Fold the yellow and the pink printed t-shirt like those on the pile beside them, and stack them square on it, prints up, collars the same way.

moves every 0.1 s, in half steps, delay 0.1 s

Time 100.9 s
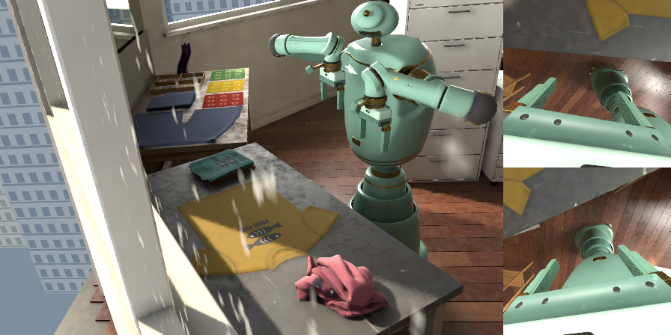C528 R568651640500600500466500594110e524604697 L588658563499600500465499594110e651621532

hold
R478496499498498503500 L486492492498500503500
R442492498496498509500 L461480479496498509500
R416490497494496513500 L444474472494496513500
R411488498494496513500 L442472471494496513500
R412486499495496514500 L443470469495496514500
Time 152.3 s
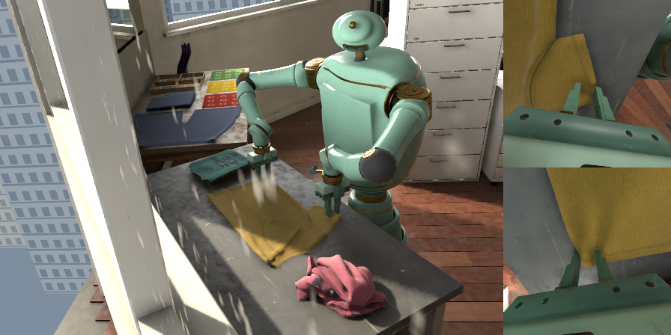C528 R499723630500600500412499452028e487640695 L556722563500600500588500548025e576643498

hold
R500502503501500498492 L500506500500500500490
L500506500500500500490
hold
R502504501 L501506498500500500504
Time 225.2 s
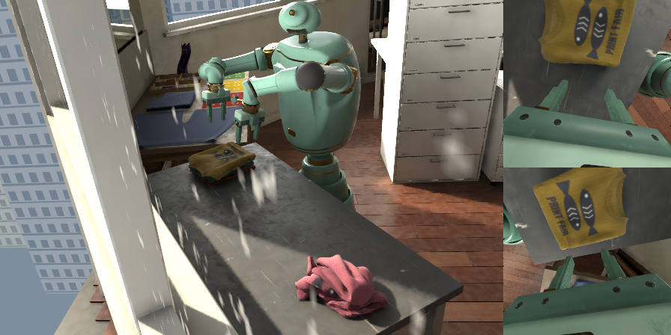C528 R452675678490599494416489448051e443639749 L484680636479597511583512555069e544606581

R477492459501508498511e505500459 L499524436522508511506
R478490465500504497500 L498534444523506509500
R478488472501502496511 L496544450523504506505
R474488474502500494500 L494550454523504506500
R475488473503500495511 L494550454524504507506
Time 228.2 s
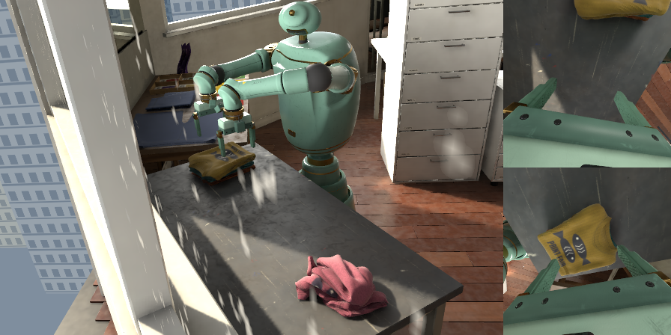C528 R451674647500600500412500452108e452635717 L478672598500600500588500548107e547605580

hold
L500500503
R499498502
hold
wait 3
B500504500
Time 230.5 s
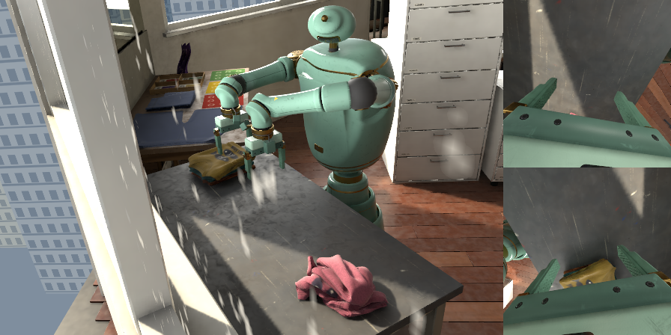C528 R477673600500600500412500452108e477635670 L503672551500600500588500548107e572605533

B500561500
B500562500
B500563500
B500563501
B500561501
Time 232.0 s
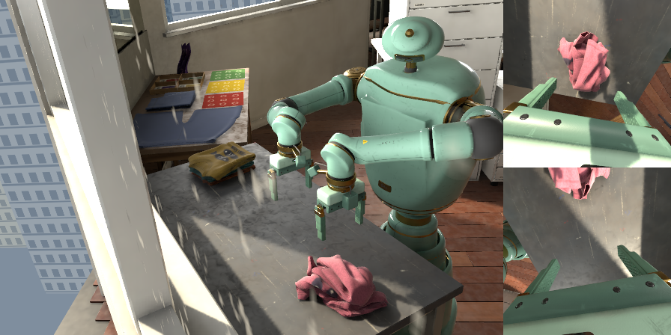C528 R521673519500600500412500452108e522635589 L548672470500600500588500548107e617605452

B500531501
B500526500
B500521500
B500517500
B500512500
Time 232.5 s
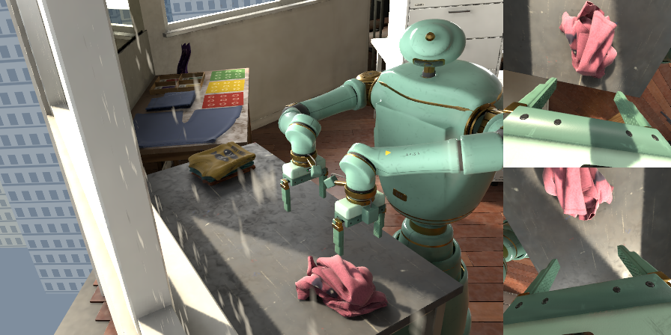C528 R529673505500600500412500452108e529635575 L555672456500600500588500548107e624605438

B500506500
hold
hold
hold
hold
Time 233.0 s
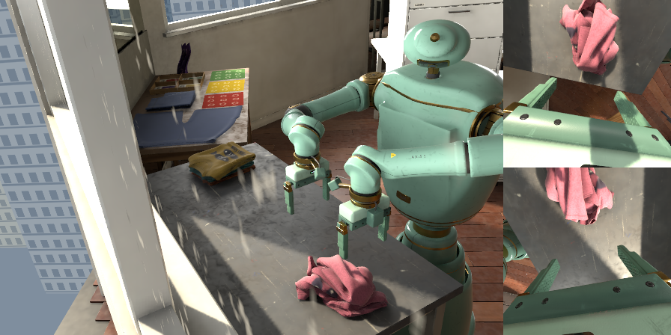C528 R530673502500600500412500452108e531635572 L557672454500600500588500548107e626605435

R502518501489500495497
R499536504476500488500
R497542508473500486494
R498540506473500486491
R499540504473500486500
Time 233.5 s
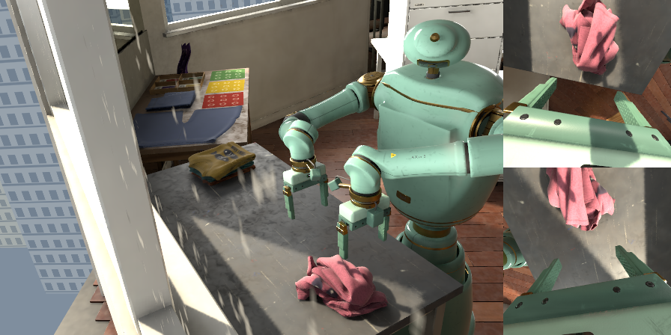C528 R530680503507599487412500452101e529646579 L557672454500600500588500548107e626605435

R499540504472500485495
R499542504472500485500
R501540506473500486495
R501538506473500486500
R499538504473500486496
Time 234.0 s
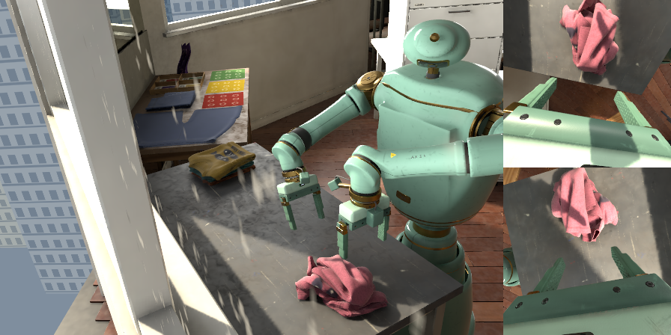C528 R530691504520591463412500452086e532664591 L557672454500600500588500548107e626605435

R498540506473500486500
R498538506473500486495
R498538506473502486500e539554528
R498536506475502487500
R499522504484500491500
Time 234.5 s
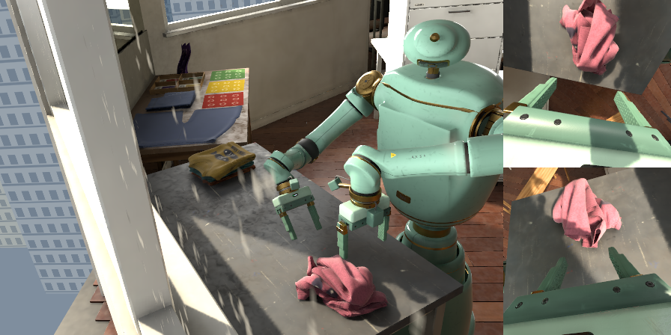C528 R529702505531575442412500452077e541679600 L557672454500600500588500548107e626605435

hold
hold
hold
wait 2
R501500498
hold
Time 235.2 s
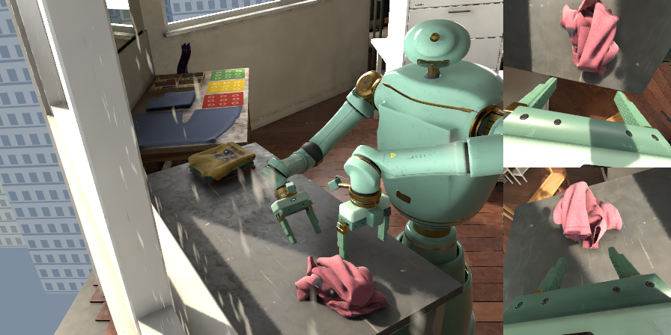C528 R529705506534570437412500452077e544683602 L557672454500600500588500548107e626605435

hold
R502498501
hold
R501498498500502500492
R500498486504514501500
R498498472510524503492
R497496466512528504500
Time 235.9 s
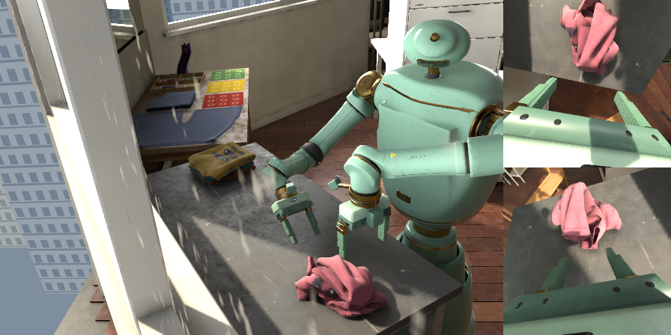C528 R529705504531571437410501456069e544683601 L557672454500600500588500548107e626605435

R497494466514530505493
R497496466514530505500
R497496466512530504492
R497496466512530504500
R498498469512528504500
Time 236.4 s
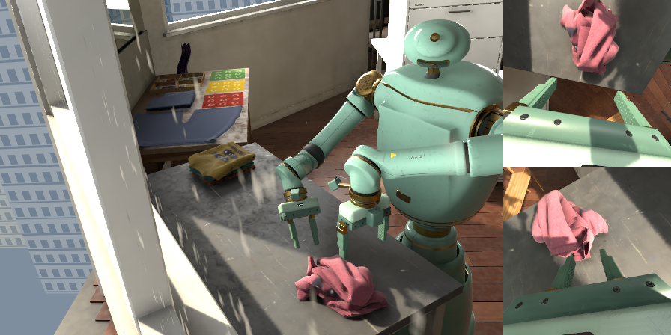C528 R528704495512579440402501482046e543681594 L557672454500600500588500548107e626605435

R499514470508518503500
R501532471
R502542472
R503540475
R502524484
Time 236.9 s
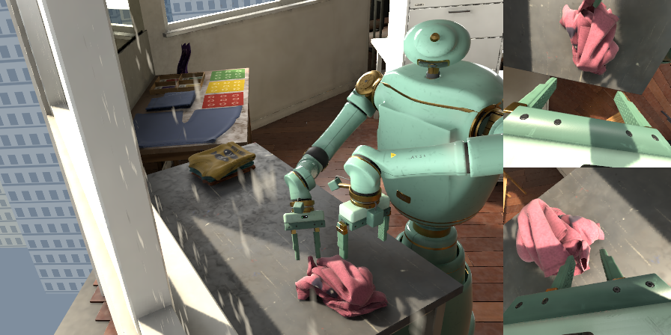C528 R528709486502583444400500496046e546680585 L557672454500600500588500548107e626605435

hold
hold
hold
hold
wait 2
R502500501500500500488
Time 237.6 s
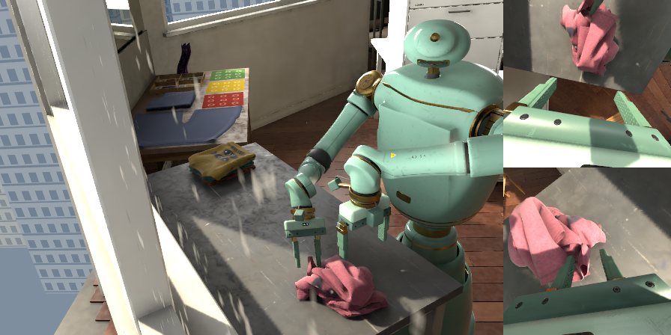C528 R528713484502583444400500495046e547680583 L557672454500600500588500548107e626605435

hold
R502498501500500500489
R500498500
hold
hold
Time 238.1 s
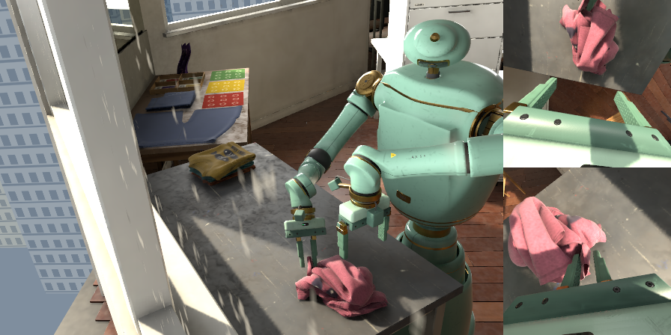C528 R528713484502583444400500495023e547680583 L557672454500600500588500548107e626605435

R502498501500500500488
hold
hold
R500500500500500500494
R500500500500500500494
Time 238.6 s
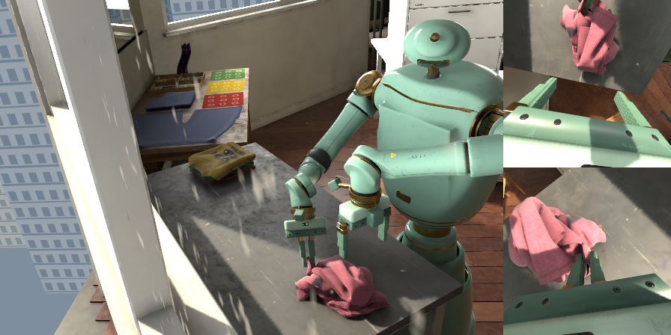C528 R528713484502583444400500495003e547680583 L557672454500600500588500548107e626605435

hold
hold
R502498501
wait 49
R499462509500494500500 L504494491507500505500
R497424518500488500500 L508490481514500508500
R497408522500486500500e470470504 L511488478519502508500
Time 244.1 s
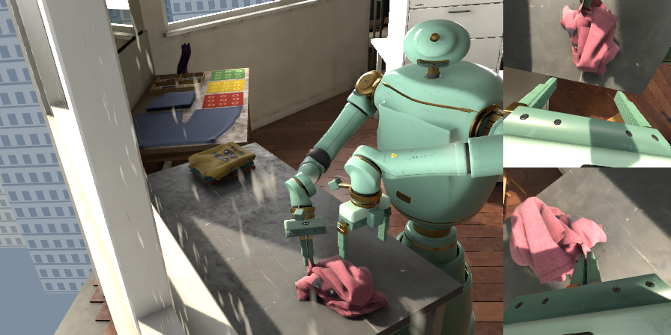C528 R528710485504583444400500494003e546680584 L557672453499600501588501548107e627606435

R498410520500486500500 L508488481520502509500
R501412520496488499500 L507484490517500510500
R503416520492490497500 L506480499516500509500
R503418520492492497500 L505478503516500509500
R502418518492492497500 L507480505516500509500
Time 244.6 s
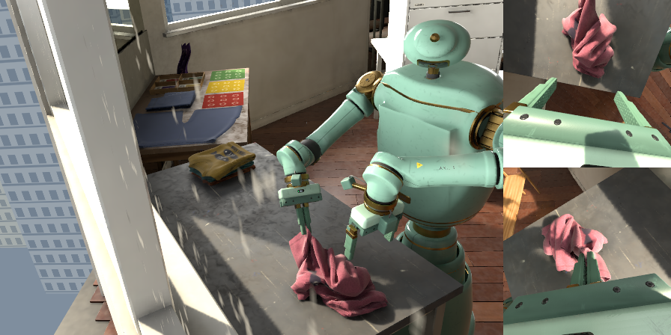C528 R527686490510581442401500483003e538672586 L559668449490598518588500547107e636610430

R504418518490490497500 L507480505516500509500
R503418520490490497500 L505480503516500509500
R503418520491490496500e482468504 L505480503516500509500
R503418520491492496500 L507480505516500509500
R504418518490492497500 L508480503517500507500
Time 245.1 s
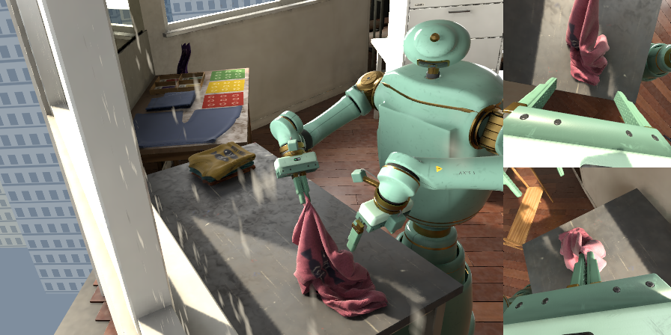C528 R528664495517575436403501475003e532663589 L560662450482593532588500547107e642612428

R504418518491490499500 L507480505517500507500
R503418520491490496500 L505480503516500509500
R503420520491492496500e486462502 L505478503517500510500
R503420520490492497500e488462499 L507478505517500510500
R504418518490490497500e487458501 L507478505516500509500
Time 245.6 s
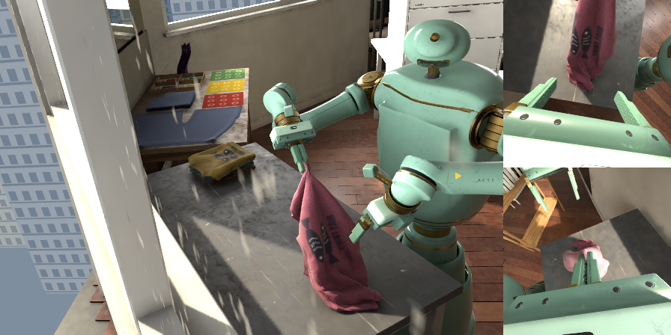C528 R528642500524568431405501468003e527652591 L561657451475585546588500547107e648614427

R503418520490492497500e487456501 L505478503516500509500
R503418520491492496500 L505478503516500509500
R501416523489492495500 L502478511517500507500
R500416527486494495500 L497480518519500508500
R498416530485496494500 L495482521517500510500
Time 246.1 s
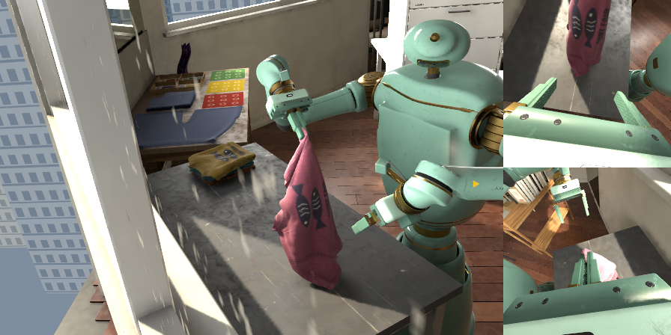C528 R529620505531561427408500461003e524640592 L563651452469575558588500547107e652617426

R498416530486496492500 L495480521517500510500e505530496
R501414530486496492500 L496480519517500510500e501540496
R501414530485496494500 L494482518517500510500e502542497
R499414529485494494500 L493480520517500510500e501542498
R498416530486494492500 L495480521519500508500e500544500
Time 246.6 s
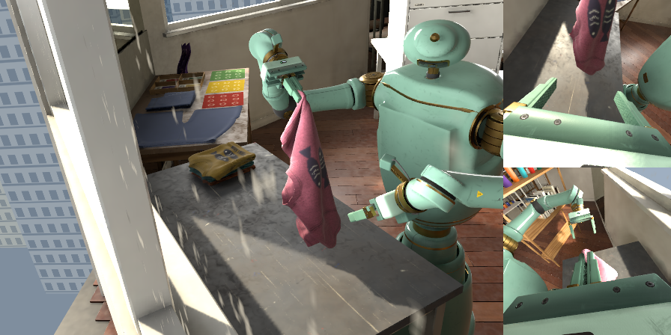C528 R528597513537549421409500458003e522630595 L561646457462561569588500547107e653624425

R499416529486496492500 L496478519519500508500e502542501
R501414530486496492500 L496480519517500510500e499540502
R500414532485496494500 L493480520517500510500e498540503
R499420529486496495500 L494480518517500510500e498536503
R500452517 Le500524503
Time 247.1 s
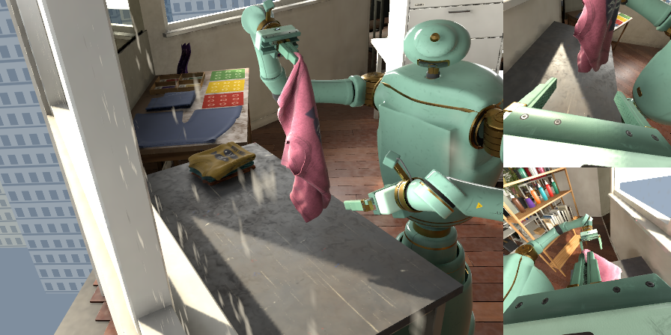C528 R527574520544535417411500453003e523618596 L559641462458546578588500548107e652635425

R501484506497500498500 L502496504503500502500
R502496501
hold
L499498502
hold
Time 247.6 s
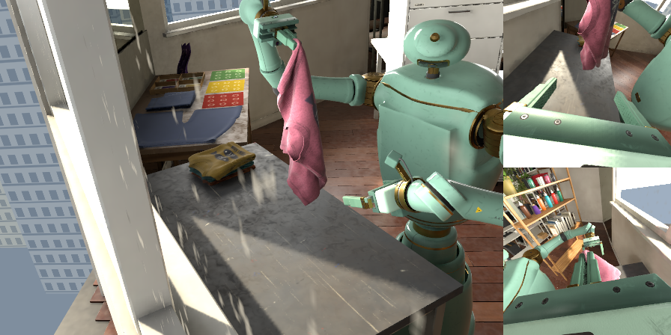C528 R527568523545532416412500453003e524614596 L559640463457541580588500548107e652638426

hold
hold
hold
hold
hold
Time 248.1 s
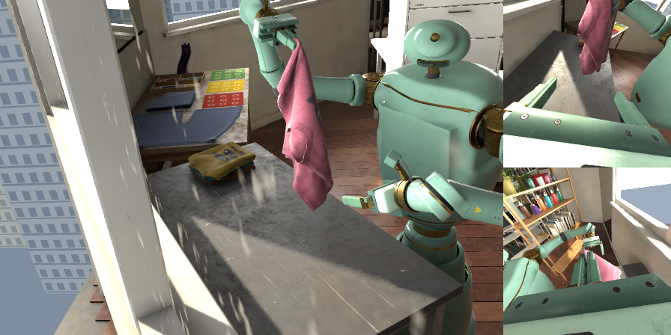C528 R527568523545532416412500453003e524614596 L559639464457541580588500548107e652638426

hold
hold
hold
hold
hold
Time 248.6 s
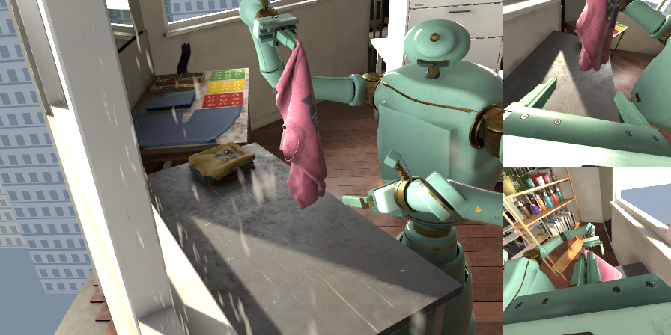C528 R527568523545532416412500453003e524614596 L559639464457541580588500548107e652638426

hold
hold
hold
hold
hold
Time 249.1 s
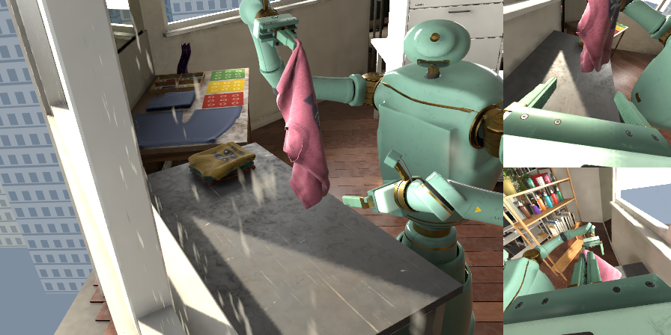C528 R527568523545532416412500453003e524614596 L559639464457541580588500548107e652638426

hold
hold
hold
hold
hold
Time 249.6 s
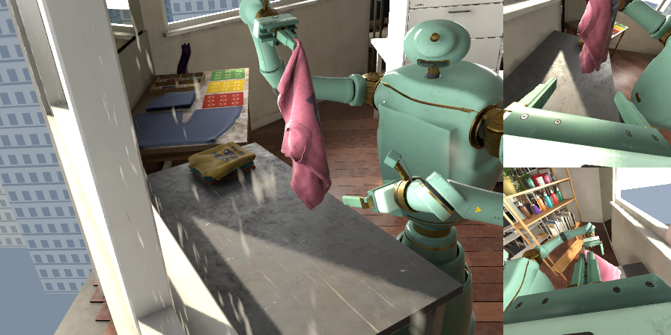C528 R527568523545532416412500453003e524614596 L559639464457541580588500548107e652638426

hold
hold
hold
hold
hold
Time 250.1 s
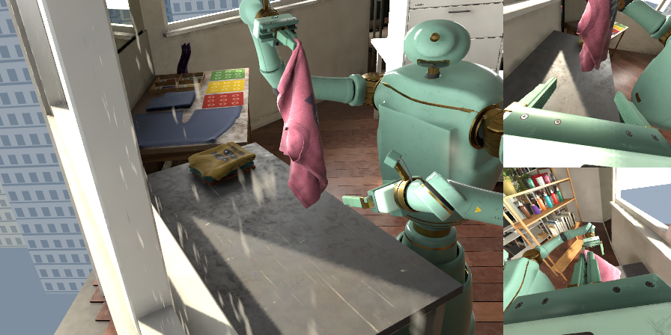C528 R527568523545532416412500453003e524614596 L559639464457541580588500548107e652638426

hold
hold
hold
hold
hold
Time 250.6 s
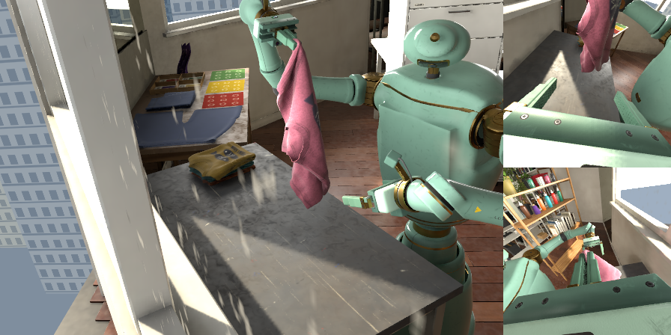C528 R527568523545532416412500453003e524614596 L559639464457541580588500548107e652638426

hold
hold
hold
hold
hold
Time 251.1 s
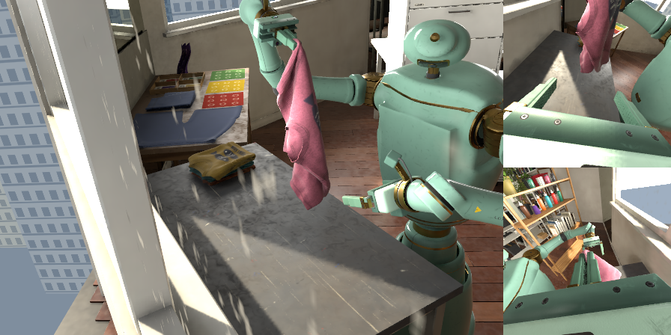C528 R527568523545532416412500453003e524614596 L559639464457541580588500548107e652638426

hold
hold
hold
hold
hold
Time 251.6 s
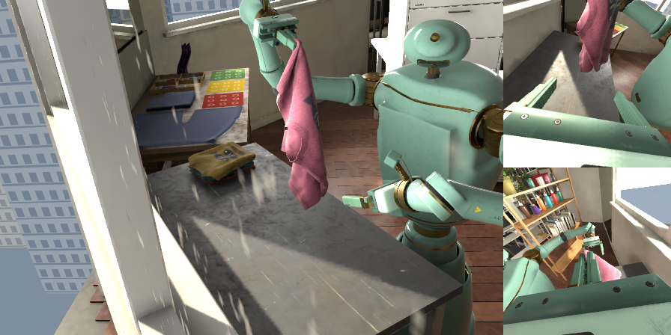C528 R527568523545532416412500453003e524614596 L559639464457541580588500548107e652638426

hold
hold
hold
hold
hold
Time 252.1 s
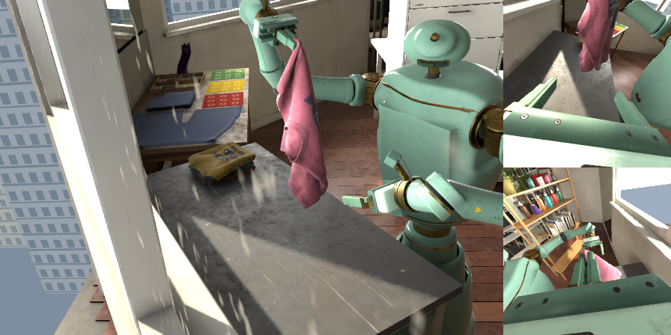C528 R527568523545532416412500453003e524614596 L559639464457541580588500548107e652638426

hold
hold
hold
hold
hold
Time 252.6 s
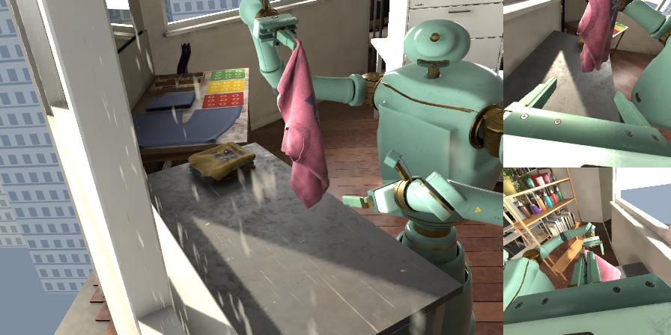C528 R527568523545532416412500453003e524614596 L559639464457541580588500548107e652638426

hold
hold
hold
hold
hold
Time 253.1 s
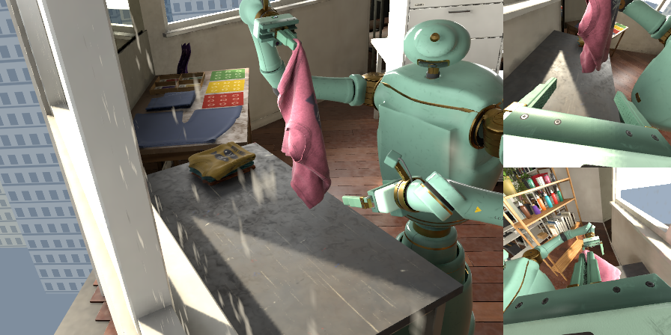C528 R527568523545532416412500453003e524614596 L559639464457541580588500548107e652638426

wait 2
R501502498 L504500498
R509518484502500501500 L506504487495500497500
R517532466503500502500 L510508475487500494495
R520540458503500502500 L513510468484500491500
R520542458503500502500 L516512467484500491496
R519540459503500502500e504530471 L515512469484500491500
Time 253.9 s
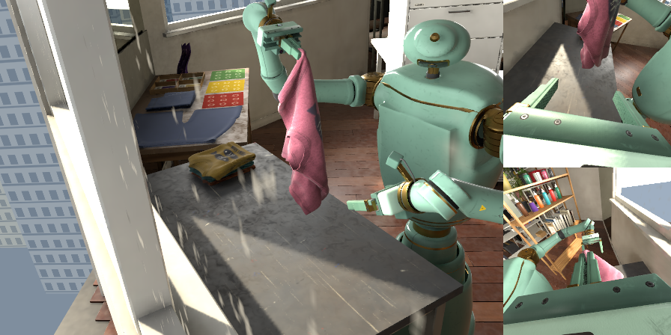C528 R530574516544534417412500453003e523618593 L561641459458548577588500548102e652637426

R519540459503498502500 L514510470484500491497
R520540458504500501500 L513510468484500491500
R520542458504500501500 L515510469483500493496
R519540459503500502500 L515510469483500493500
R519540459503500502500 L515510469484500491496
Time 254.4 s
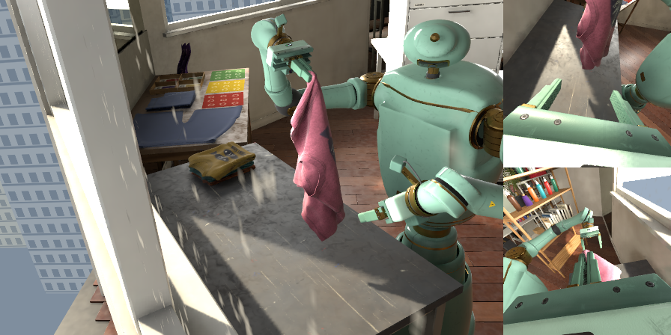C528 R535586505544537418412500452003e525626586 L564644450463562569588500548091e653634425

R519540459505500503500 L513510468484500491500
R517542463 L512510469484500491497
R508544486503500502500 L510512483484500491500
R496548509503500502500 L503512495484500491496
R488546524503500502500 L500514503483500490500
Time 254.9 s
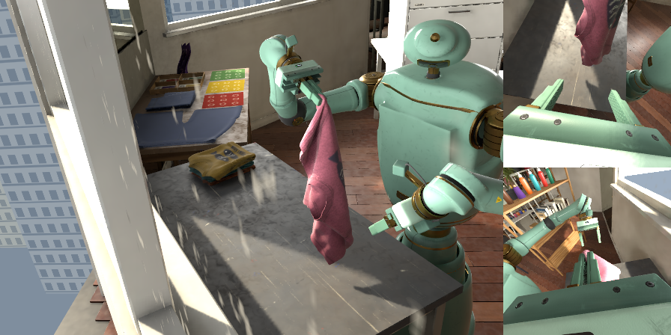C528 R539598496543541420412500452003e526633581 L568648442468574559588500548084e652631425

R488548524504500501500e498538520 L500514503484500491496
R491548520506500502500e499538519 L502514501483500493500
R489548522505500503500 L499514502483500493500
R484548533505500503500 L494512513486500492500
R478550545508498503500 L488510521490500493495
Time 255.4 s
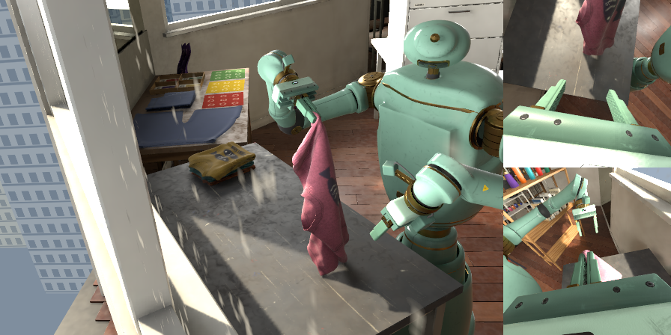C528 R536611501542545421412500453003e526643587 L568652442474585547588500548076e649630425

R475550549509498504500 L485510524489502495500
R475550549511500505500 L484512526489500495497
R475548549510500507500 L484510526489500495500
R475548549508500506500 L485510524491500496500
R475550549509500504500e503522541 L485510524491500496500
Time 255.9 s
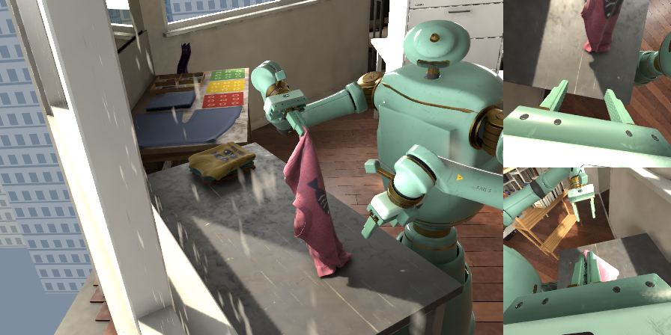C528 R529625514540553425412500453003e524649600 L563655449479590538588500548068e643629426

R474550547509500504500e504520540 L485510524489500495495
R474548547509498504500e505516541 L485510524489500495500
R475548549509498504500 L484510526489500495497
R475548549509500504500 L484510526489500495500
R474548547510500507500 L485510524491500496497
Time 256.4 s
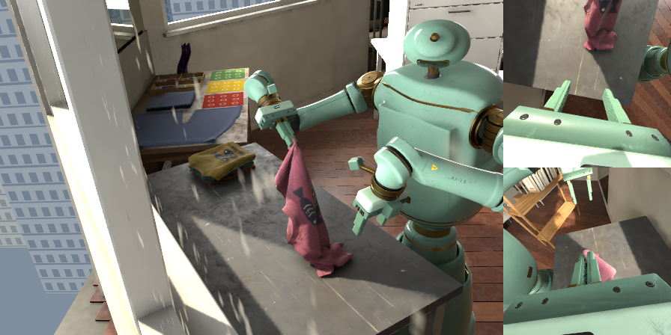C528 R522638527538560430412500452003e526655612 L559658455484594529588500548060e636628428

R474548547508500506500 L485510524491500496500
R476550547509500504500 L485510524490500493500
R475548549509500504500 L485510524490500493500
R475548549511500505500e511514533 L485508524489500495500
R476550547509500504500 L485506528491500496500
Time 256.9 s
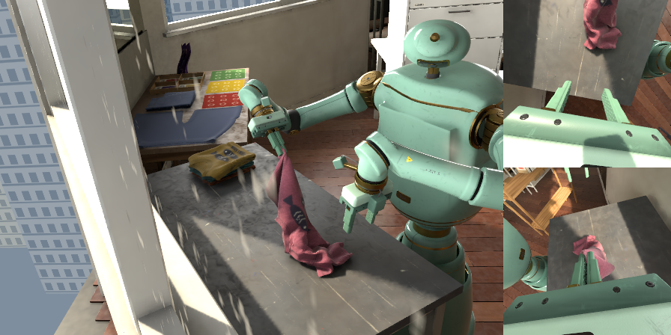C528 R515652540535567435412500452003e528658623 L555661462490597520588500548057e628627431

R476548544507500505500 L482506532494500498497
R475546546508500506500 L482504532494500498500
R475546546509500504500 L484504533494500498500
R476548544508500503500 L483504534495500497500
R476548544507500505500 L483506534495500497500
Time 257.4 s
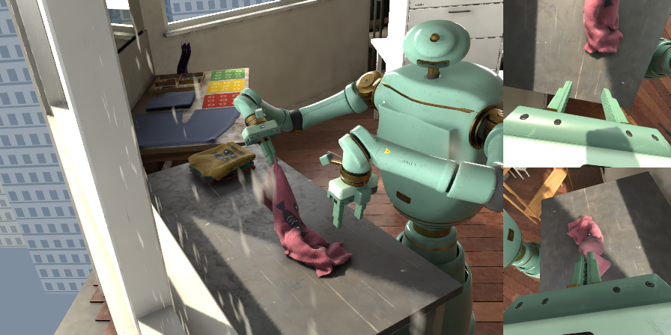C528 R508665553532574440412500452003e532662631 L550663470492599513588500548054e619625435

R475548546508500506500 L484506533494500498500
R476548547509500504500e516514516 L484504533494500498500
R478548545508500503500 L484504533494500498500
R476548544507500505500 L483504534495500497500
R475548546508500506500 L483504534495500497500
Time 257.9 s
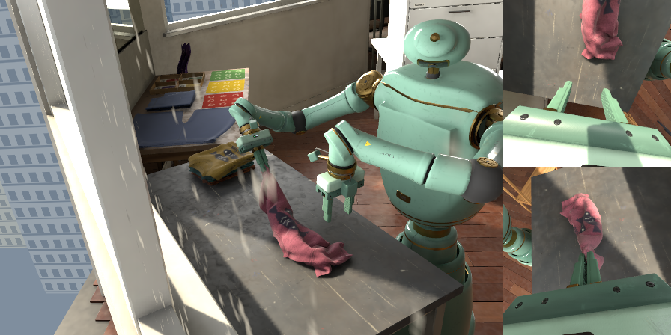C528 R501679565530578446412500452003e536665637 L545665479495600508588500548054e611623441

R475548546508500506500 L484504533494500498500
R476548544509502504500 L484504533494500498500
R476546544508502503500 L482504532494500498500
R475546546507500505500 L482504532494502498500
R475546546508500506500 L484504533495500497511
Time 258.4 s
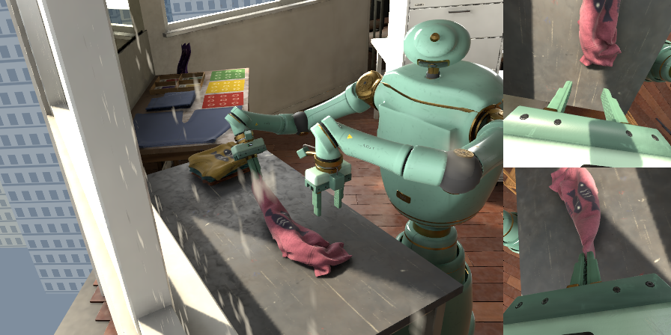C528 R495692577527583451412500453003e539668640 L540666488498600503588500548054e602621448

R479546544508500506500e510516497 L485502531497500498500
R478544541507500505500 L486500527497500500522
R479544539505500503500 L487500525
R479544539507500505500 L489498526500500500511
R479544539507502505500 L489498526
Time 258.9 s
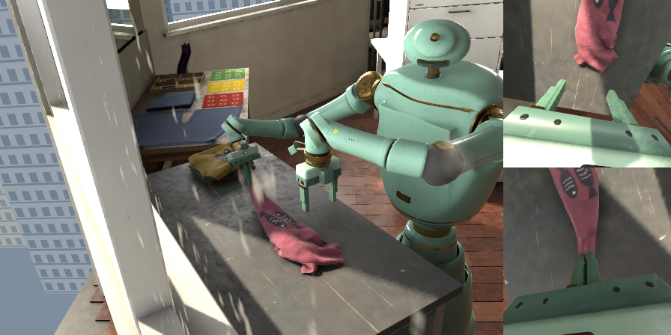C528 R488705589524587456412500452003e541671639 L536667496500600500588500548076e596620456

R477544540508502503500 L487498525502500501511
R477544540508500503500 L487500525
R479538537507500505500 L488500524
R488524524 L492500514
hold
